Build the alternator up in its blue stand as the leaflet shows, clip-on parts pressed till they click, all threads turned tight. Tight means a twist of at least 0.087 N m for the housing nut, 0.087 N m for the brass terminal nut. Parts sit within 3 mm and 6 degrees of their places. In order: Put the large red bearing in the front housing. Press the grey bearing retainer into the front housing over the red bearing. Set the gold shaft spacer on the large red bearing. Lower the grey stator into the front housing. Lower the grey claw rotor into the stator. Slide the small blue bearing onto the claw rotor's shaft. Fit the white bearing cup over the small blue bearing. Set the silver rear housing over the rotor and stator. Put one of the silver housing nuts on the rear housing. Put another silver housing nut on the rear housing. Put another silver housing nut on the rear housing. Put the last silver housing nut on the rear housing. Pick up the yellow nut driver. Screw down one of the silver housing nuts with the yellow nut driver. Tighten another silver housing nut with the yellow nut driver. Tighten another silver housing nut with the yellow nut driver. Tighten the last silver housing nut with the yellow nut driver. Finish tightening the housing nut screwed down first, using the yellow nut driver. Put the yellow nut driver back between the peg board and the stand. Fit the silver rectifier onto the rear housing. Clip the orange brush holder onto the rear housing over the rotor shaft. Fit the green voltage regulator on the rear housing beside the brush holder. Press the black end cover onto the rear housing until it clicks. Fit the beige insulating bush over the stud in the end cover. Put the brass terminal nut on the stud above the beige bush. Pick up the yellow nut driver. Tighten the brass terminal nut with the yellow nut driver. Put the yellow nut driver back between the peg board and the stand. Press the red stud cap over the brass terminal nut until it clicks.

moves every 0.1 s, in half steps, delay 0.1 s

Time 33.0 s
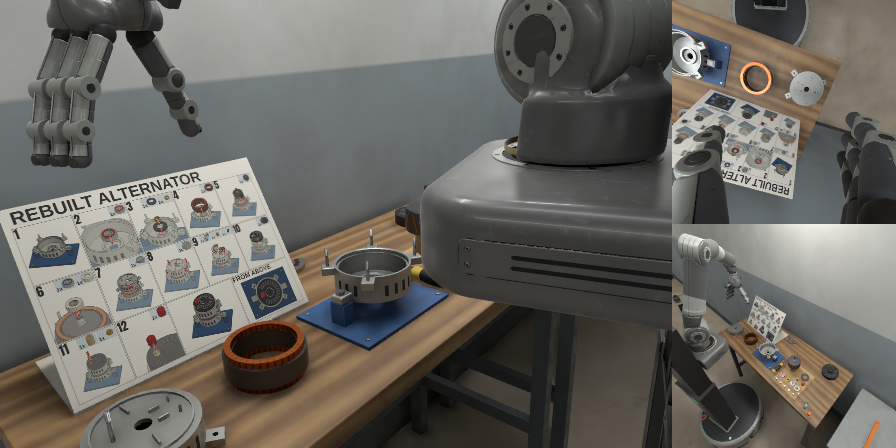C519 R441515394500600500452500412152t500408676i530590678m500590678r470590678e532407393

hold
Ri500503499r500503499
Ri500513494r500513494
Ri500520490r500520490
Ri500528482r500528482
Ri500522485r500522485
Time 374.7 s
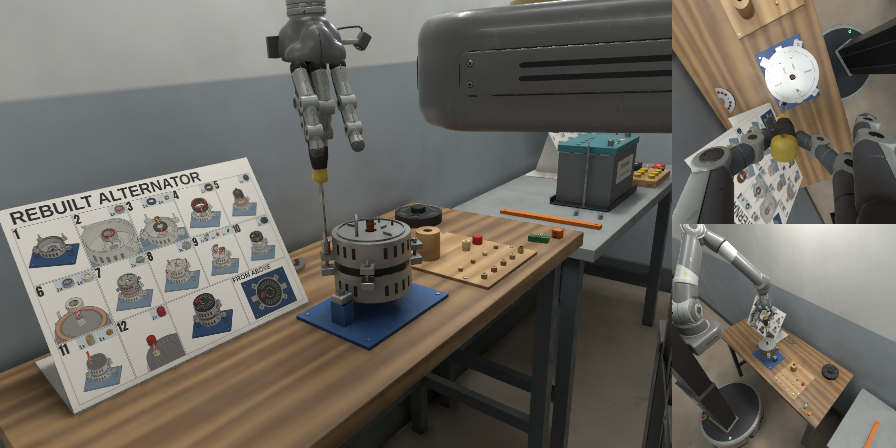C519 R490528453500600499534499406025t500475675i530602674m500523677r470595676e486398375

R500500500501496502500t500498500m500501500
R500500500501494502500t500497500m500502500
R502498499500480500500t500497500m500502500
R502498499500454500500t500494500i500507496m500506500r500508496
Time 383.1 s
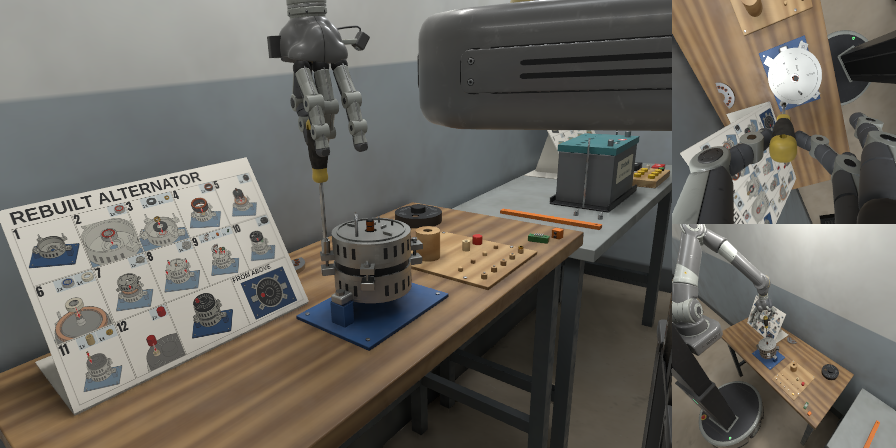C519 R491528453500600500538500408025t500474675i530594677m500522677r470594676e487398375

hold
hold
hold
Rt500517494m500475490
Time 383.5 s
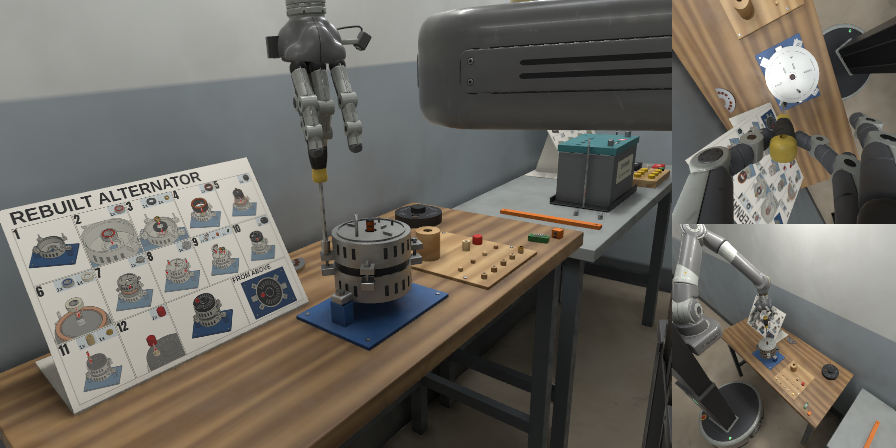C519 R490528453500600500533500406025t500474675i530594677m500522677r470594676e485399374

R500500500500496500500t500500501m500499500
R501500502500494500500t500498500m500501500
R501498502501490502500t500497500m500502500
R502498499501468502500t500497499m500503499
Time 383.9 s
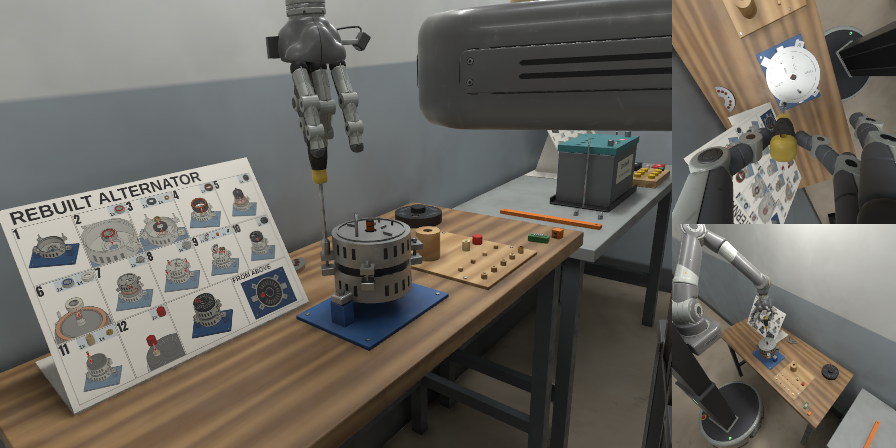C519 R490528453500600500538500408030t500471675i530594677m500525678r470594676e486398375

R502500499500440500500t500495500i500509496m500506500r500509496
R500500500500418500500t500494500i500517491m500506500r500519490
R500500500500402500500t500497501i500523486m500505501
R500498500500396500500t500498501i500519487r500519488
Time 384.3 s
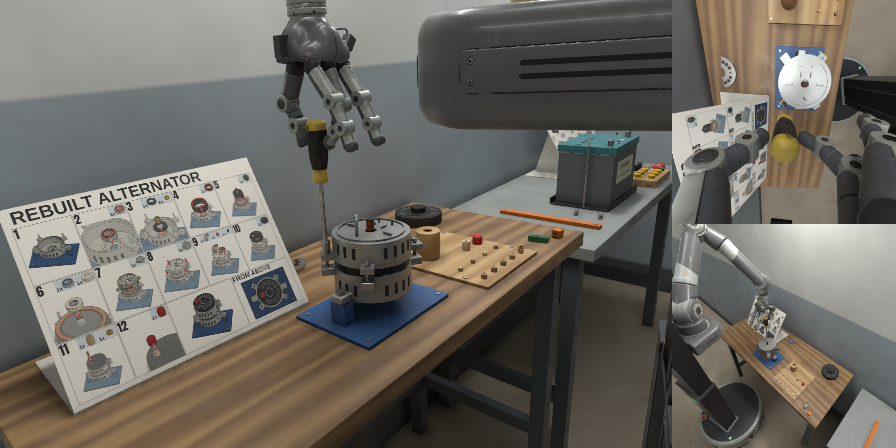C519 R490528453500600500578500437040t500467675i530606671m500530677r470606670e491394379

R500498500500396500500i500512491r500513491
R500500500500396500500i500508493r500510492
R500500500500394500500
R500498500500396500500i500504497
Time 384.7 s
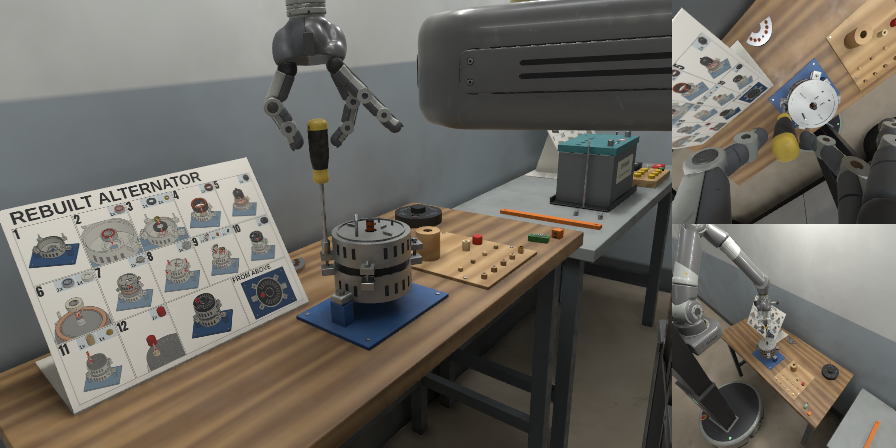C519 R490528453501600500599499515042t500466676i530622660m500532678r470622659e501387385

R500498500498396501500r500504496
R500500500498396501500
R500500500501396502500
R502500499500396500500
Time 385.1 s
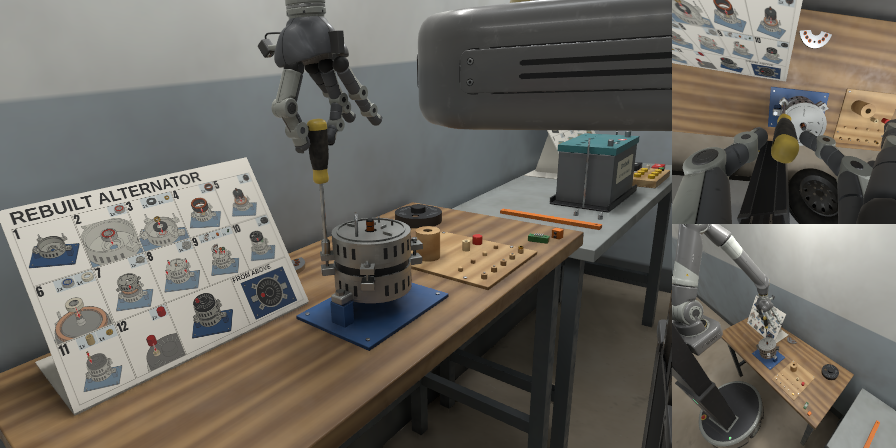C519 R490528453500600500556500583042t500466676i530625657m500532678r470621660e509384392

R502498499500396500500
R500500500498396501500
R500500500498396501500
R500500500500396500500
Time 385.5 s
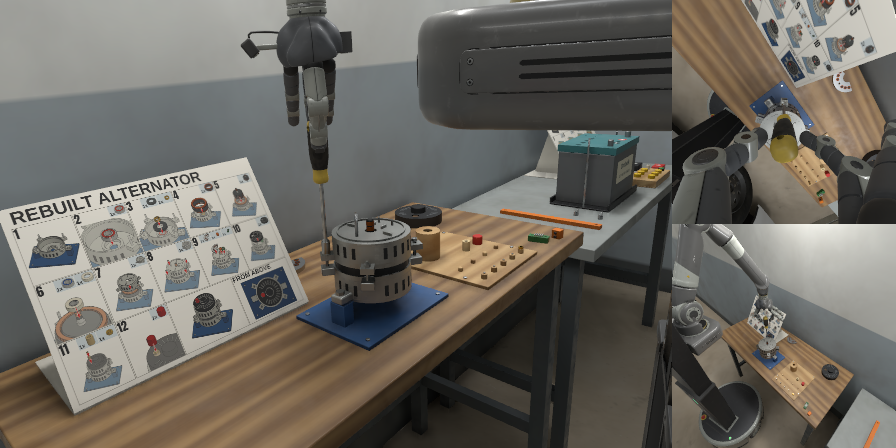C519 R490528453500600500467500594042t500466676i530625657m500532678r470622660e518381398

R500500500500396500500
R500500500500396500500
R500500500500396500500
R500500500500396500500
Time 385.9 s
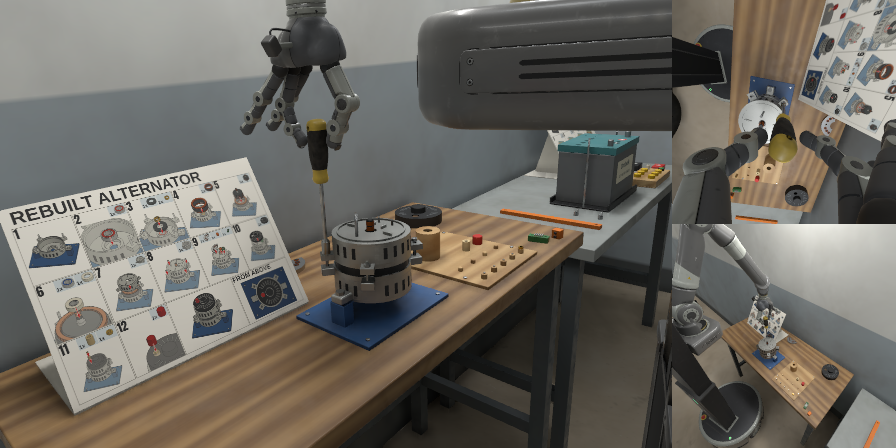C519 R490528453500600500408500540042t500466676i530625657m500532678r470622660e523380402

R500500500500396500500
R500500500500396500500
R500500500498396501500
R502500499500396500500
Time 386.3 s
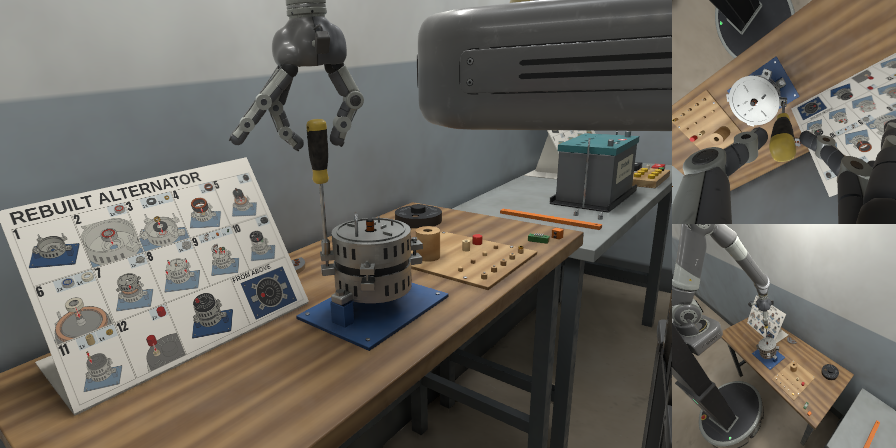C519 R490528453500600500408500460042t500466676i530625657m500532678r470622660e528380406

R503500501500396500500
R500500500500396500500
R500500500500396500500
R500500500500396500500
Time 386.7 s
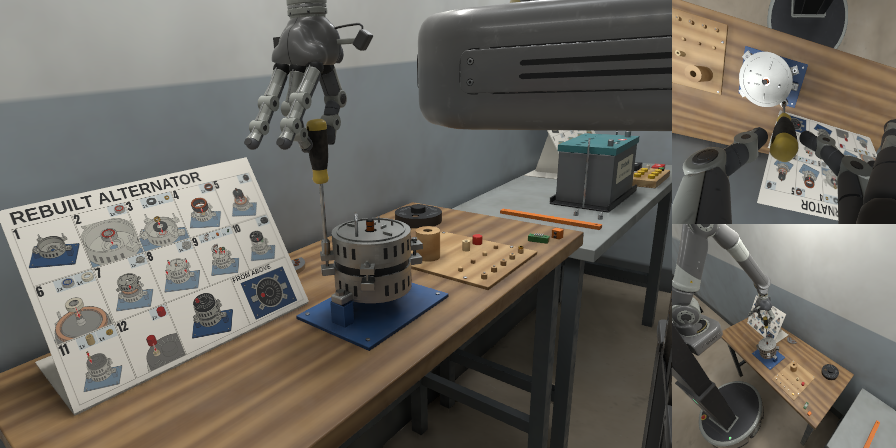C519 R490528453500600500458500409042t500466676i530625657m500532678r470622660e532380409

R500500500500398500500
R500500500500412500500
R500500500500432500500
R498500501500462500500
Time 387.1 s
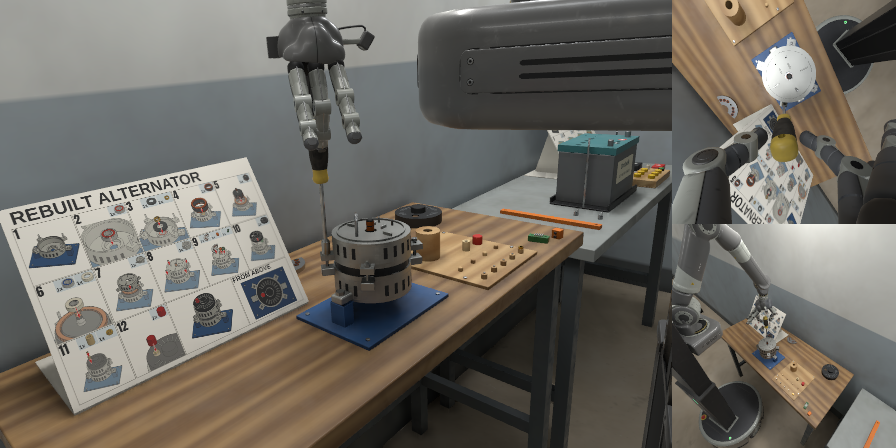C519 R491528453500600500529500404042t500466676i530625657m500532678r470622660e537381412

R500500500500488500500
R500500500
hold
hold
hold
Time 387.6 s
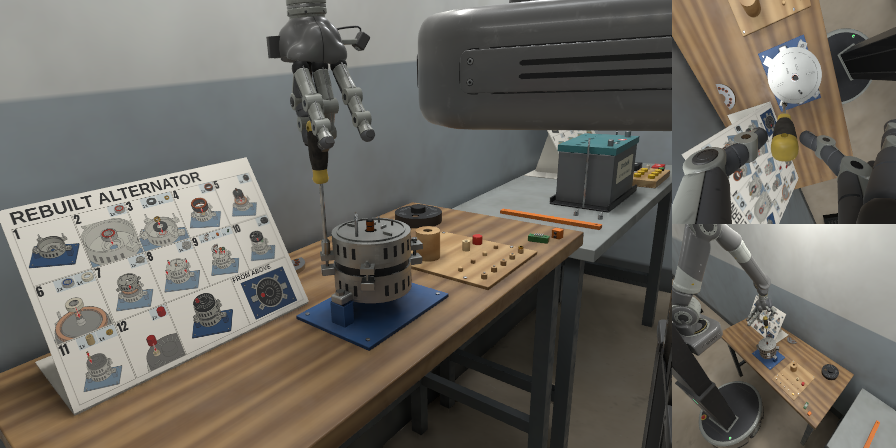C519 R490528453500600500539500408042t500466676i530625657m500532678r470622660e538381413

R500500500500502500500t500509500m500492500r500503497
Rt500503499m500496499
R499500498500504500500t500514496i500496503m500480494r500500499
R499500498500510500500t500505500i500500499m500495500r500504496
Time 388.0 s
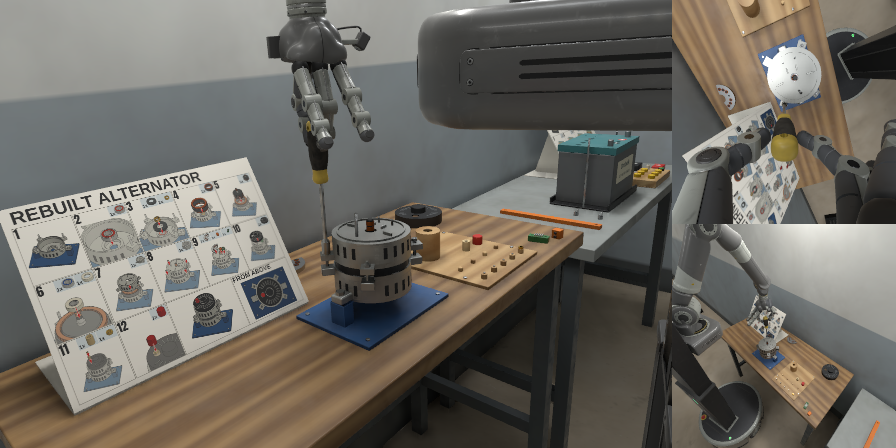C519 R490528453500600500538500408033t500470676i530625657m500527678r470621661e538381413

R500498500500532500500t500500501i500501499m500501501
R500498500500554500500t500511496i500499501m500483494r500504497
R500500500500574500500t500524490i500495504m500464482r500499500
R500500500500588500500t500532485i500493506m500454474r500495504
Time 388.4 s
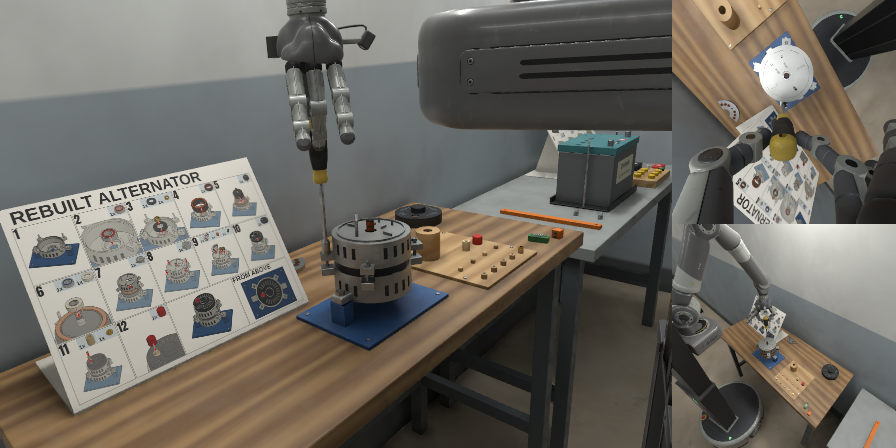C519 R490528453500600500499500400026t500473675i530622659m500523677r470620661e535381411

R500498500500594500500t500530486i500492506m500456475r500492506
R500498500500596500500t500531486i500492506m500455475r500492506
R500498500500594500500i500492506r500492506
R500498500500594500500i500492505r500492505e476498478
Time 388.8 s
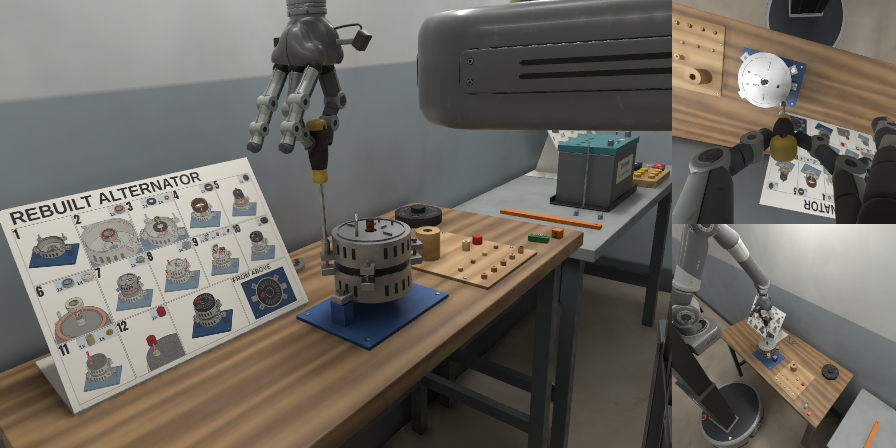C519 R490528453500600500438500421025t500474674i530614665m500523676r470612667e532381409

R500498500500594500500i500492505r500492505
R499498498500594500500i500492505r500495503
R502498499499594498500i500492505r500495503
R502500499499592498500i500492504r500496502
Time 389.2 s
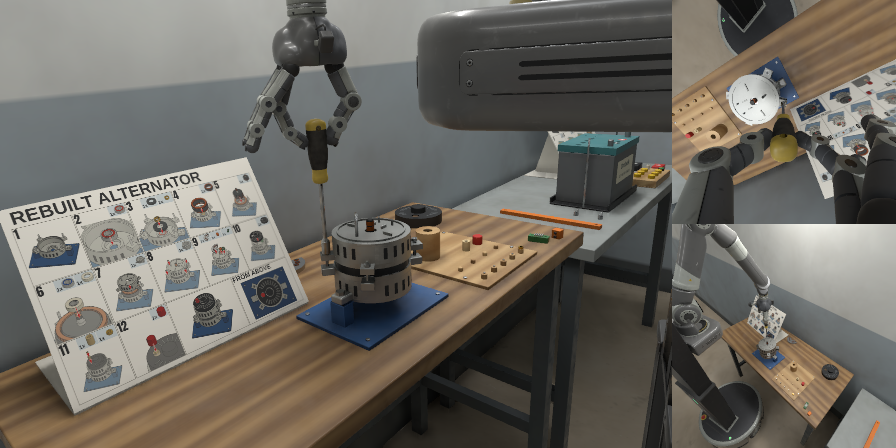C519 R490528453500600500401500484025t500474674i530605671m500523676r470604672e527380405

R500500500500580500500i500492504
R499498498500562500500
R502498499500536500500i500496502r500497501
R500500500
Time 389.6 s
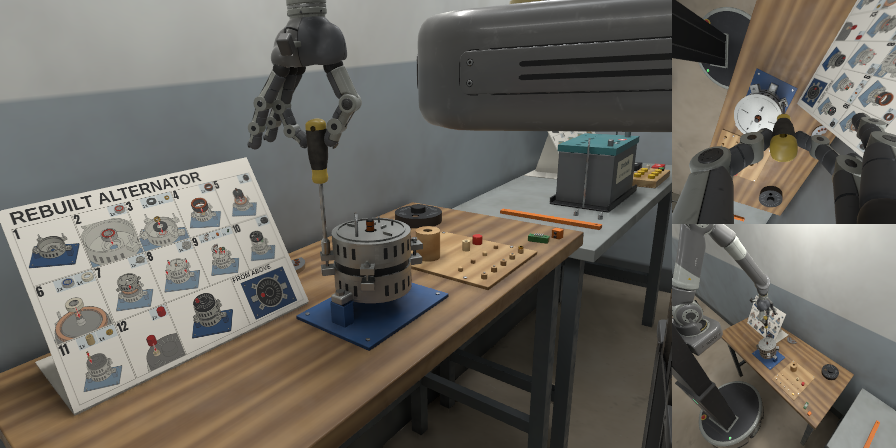C519 R490528453500600500408500540025t500474674i530596676m500523676r470600674e524380402

Rr500496501
Rr500496502
R500498500500506500500
R502498499500544500500
R502500499500586500500
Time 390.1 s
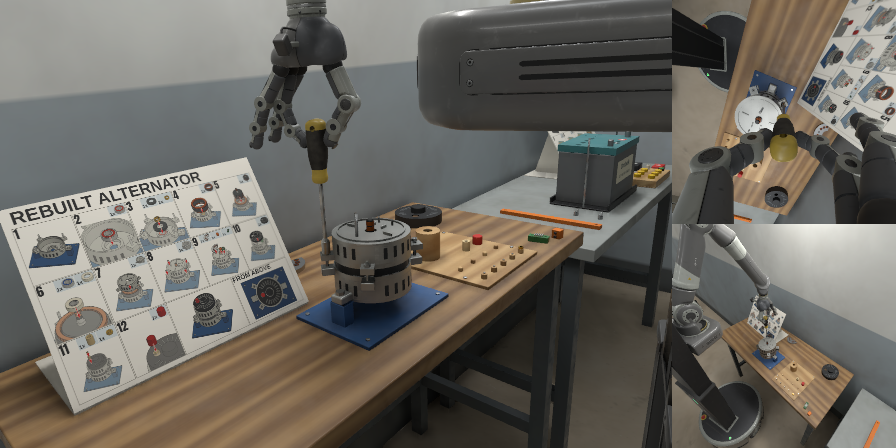C519 R490528453500600500409500542025t500474675i530595676m500523676r470595676e523380402

R499500498500602500500
R499498498499598498500
R500498500499560498500
R500498500500520500500
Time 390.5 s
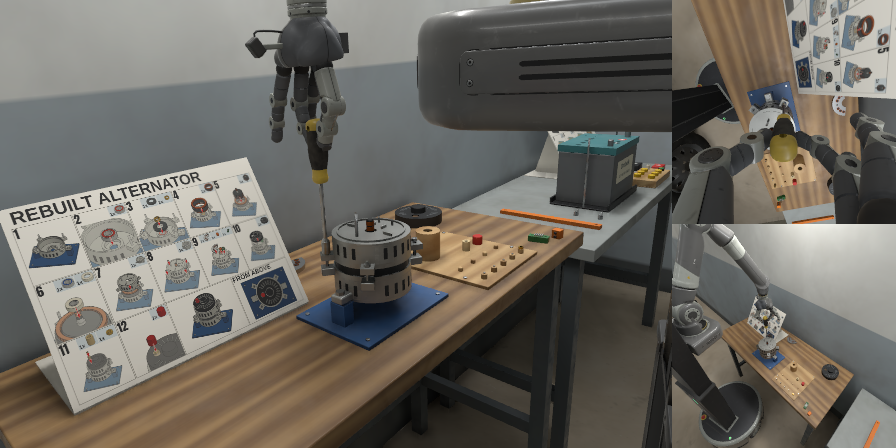C519 R491528453500600500459500591025t500474675i530595676m500523676r470595677e519381398

R500498500
hold
hold
hold
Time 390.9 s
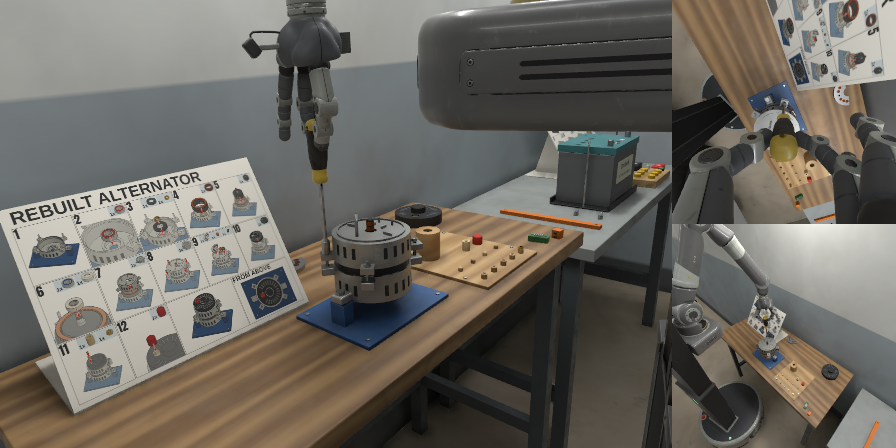C519 R490528453500600500466500594025t500474675i530595676m500523676r470595677e518381398

hold
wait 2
R500498500500546500500
R500498500500592500500
R500498500500606500500
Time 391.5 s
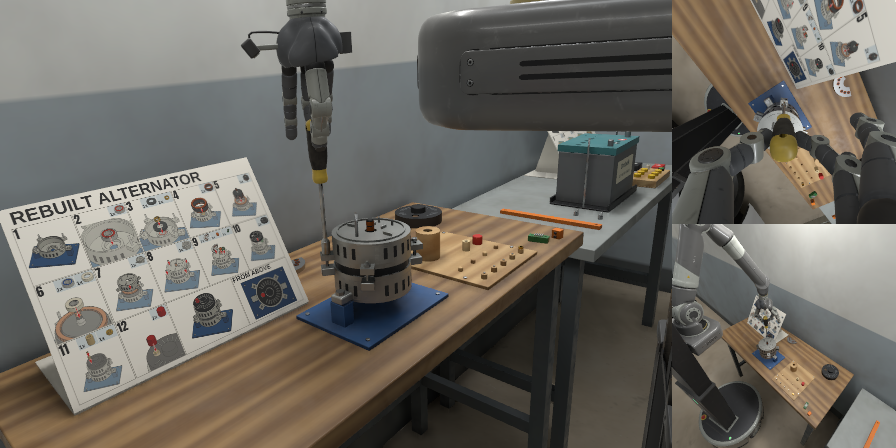C519 R490528453500600500490500599025t500474675i530595676m500523676r470595677e517381397

R500498500500600500500
R500498500500562500500
R500498500500522500500
hold
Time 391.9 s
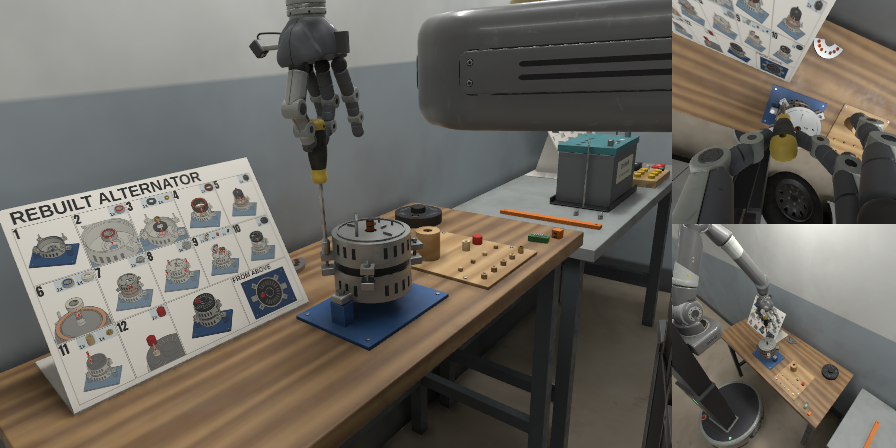C519 R490528453500600500545500589025t500474675i530595676m500523676r470595677e512383394

hold
R499498498500544500500
R499498498500580500500
R497498499500556500500
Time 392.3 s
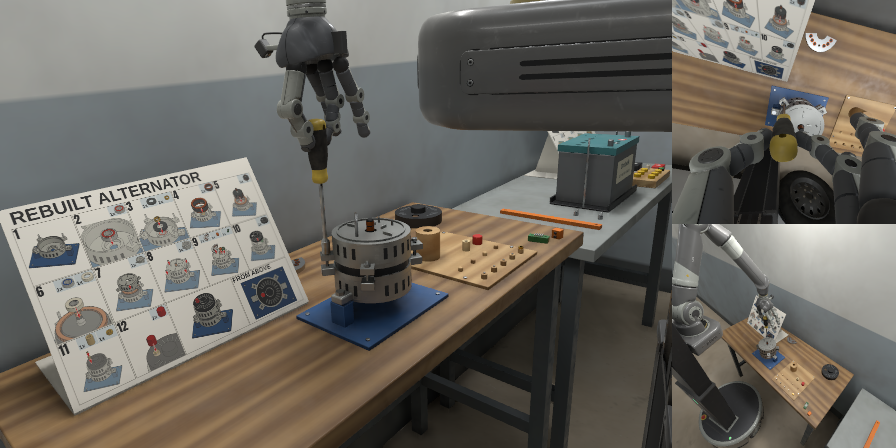C519 R490528453500600500569500572025t500474675i530595676m500523676r470595677e510383392

R498498501500522500500
hold
hold
R500498500498484501500
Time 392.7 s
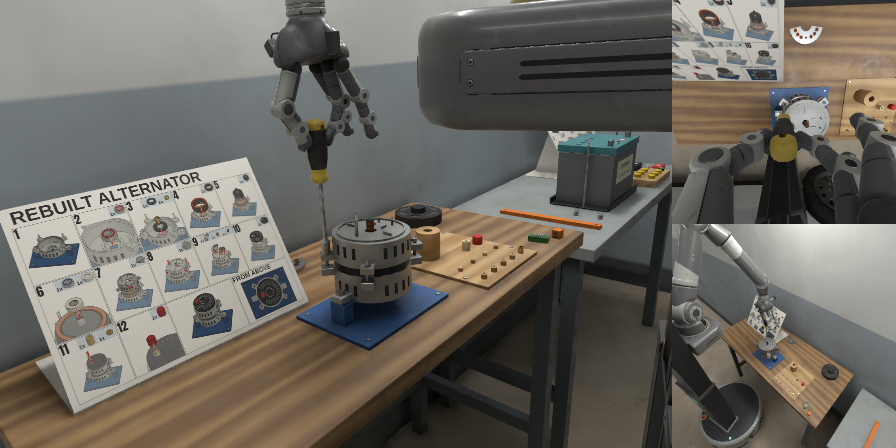C519 R490528453500600500575499567025t500474675i530595676m500523676r470595677e509384391

R500498500498468501500
R500498500500480500500
hold
R499498498500500500500
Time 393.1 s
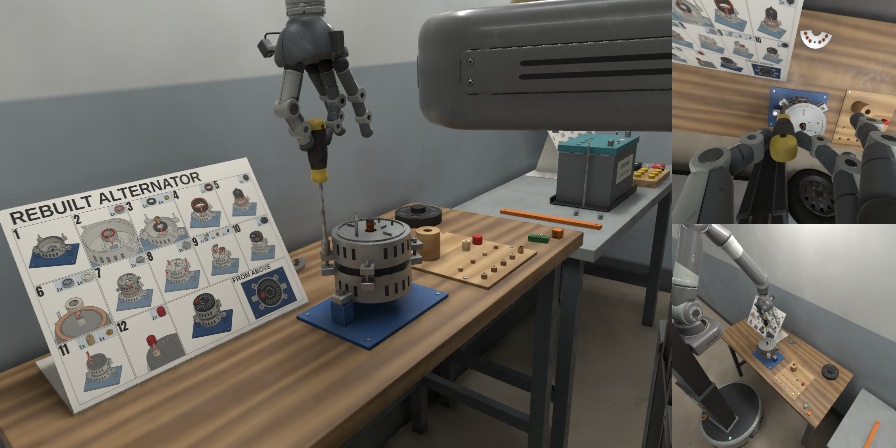C519 R490528453501600500563500577025t500474675i530595676m500523676r470595677e510383392

hold
hold
R502496499
R502490499
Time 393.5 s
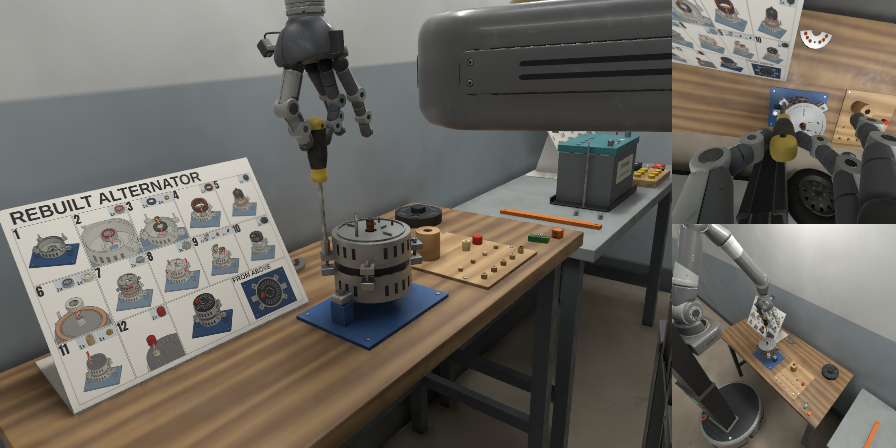C519 R490527453501600500563500577025t500474675i530595676m500523676r470595677e510383392

R500478500
R500466500
R502452499500498500500
R504442499500494500500
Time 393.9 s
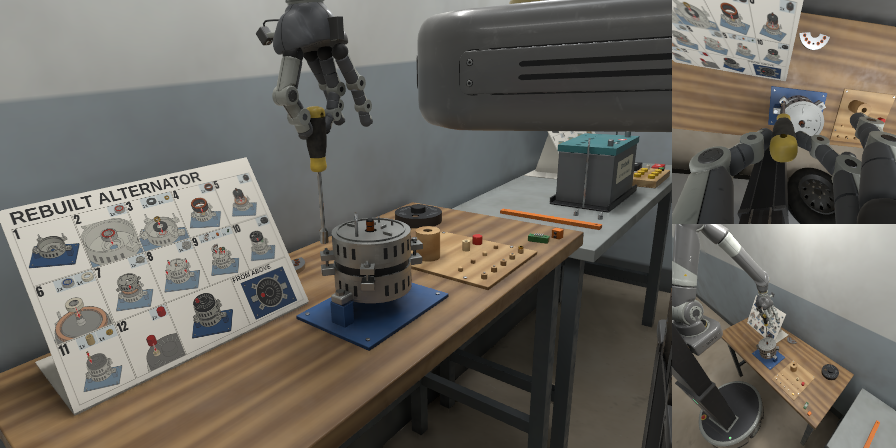C519 R490521453500600500563500577025t500474674i530595676m500523676r470595677e513381390

R511444501500480500500
R518454505498462501500
R527468506498442501500
R536480507500424500500
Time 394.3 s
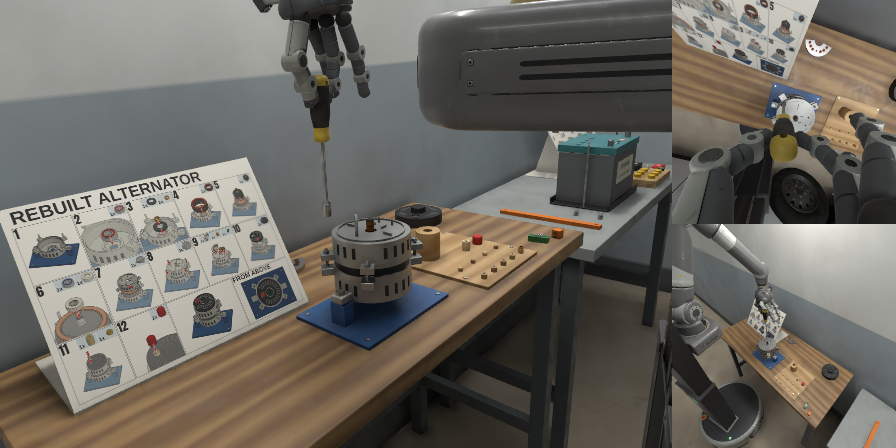C519 R493510454499600500544500590025t500474674i530595676m500523676r470595677e523376386

R542488505499414498500
R544494505499412498500
R542496507500412500500
R542496507500412500500
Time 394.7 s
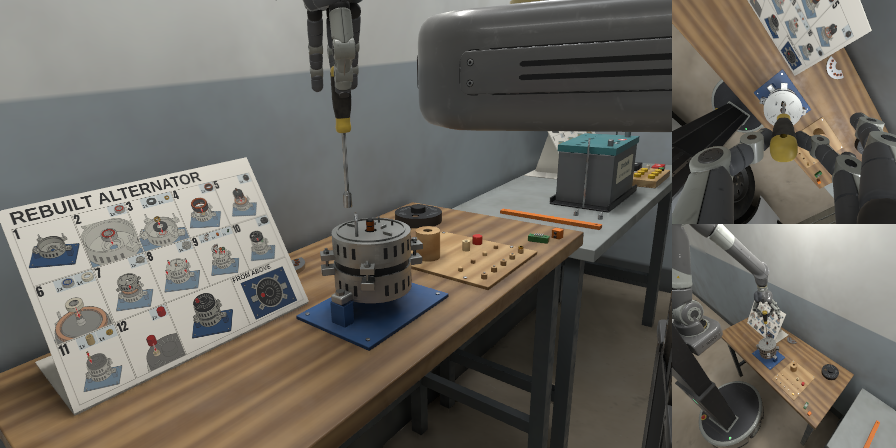C519 R503508455500600500480500598025t500474674i530595676m500523676r470595677e532373387

R542496507499414498500
R542496507499414498500
R540496506500416500500
R540496506500416500500
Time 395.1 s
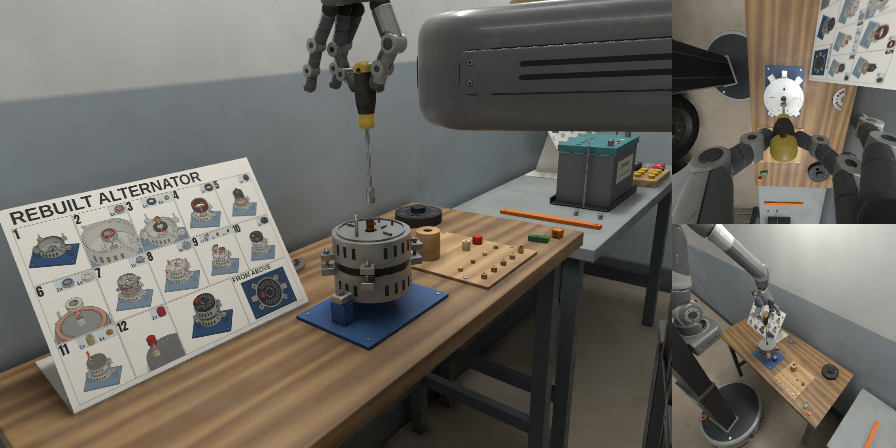C519 R513507457500600500418500557025t500474674i530595676m500523676r470595677e539372388

R540496508500416500500
R540496508500418500500
R540496506500418500500
R539500504499422498500
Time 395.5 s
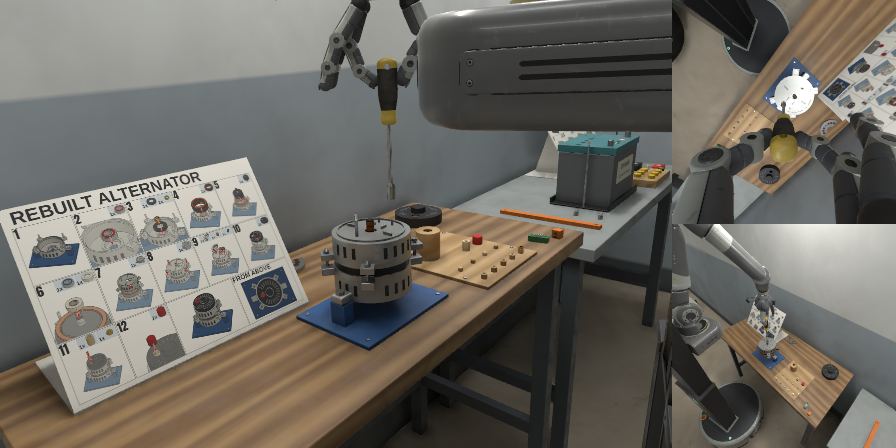C519 R521506458499600500400499504025t500474674i530595676m500523676r470595677e542372388

R537510505499426498500
R529520505500436500500
R521530506500454500500
R513536502500472500500
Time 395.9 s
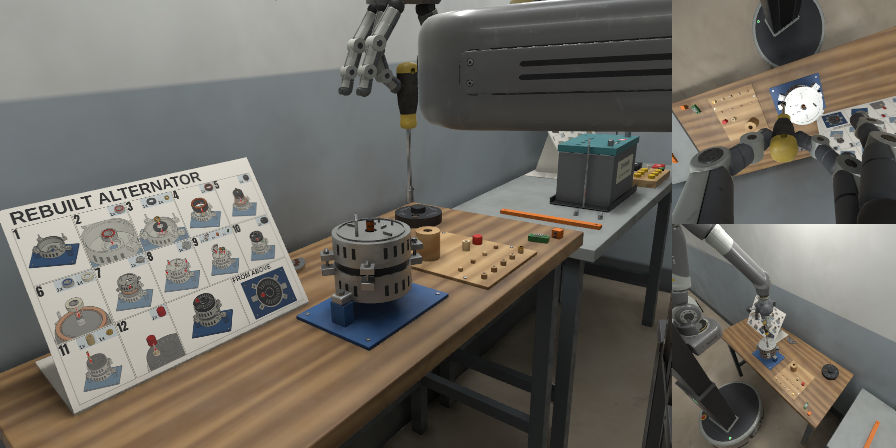C519 R528510459499600499412499453025t500474674i530595676m500523676r470595677e544372389

R506536500
R502528499502498499500
R500516500
hold
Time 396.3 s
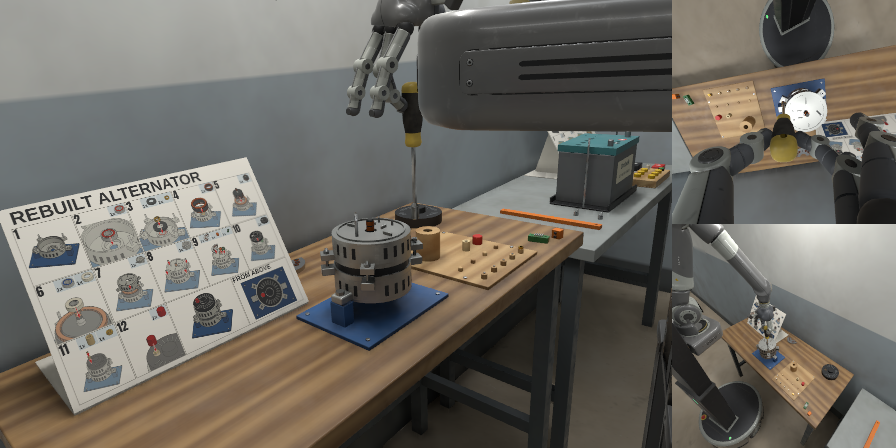C519 R530517459500600499417500445025t500474674i530595676m500523676r470595677e541374395

R500500500
hold
hold
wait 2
R515508514492492509500
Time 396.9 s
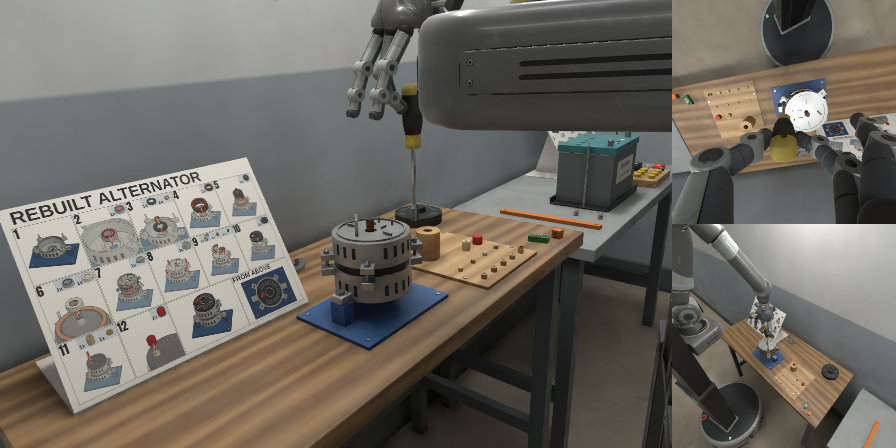C519 R530517459500600500416500445025t500474674i530595676m500523676r470595677e541374395

R530520528487486517500e498520559
R540530538484492522500e504530577
R539532536482498523500
R534528527483500520500
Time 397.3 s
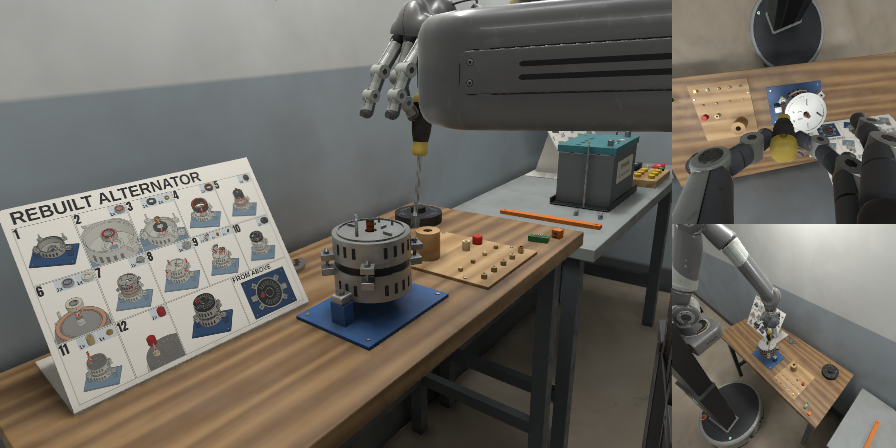C519 R536522465488599489421484441025t500474674i530595676m500523676r470594677e541378406

R528524520488500514500
R514518512
R503510503499502503500e513506515
R496504495e513500502
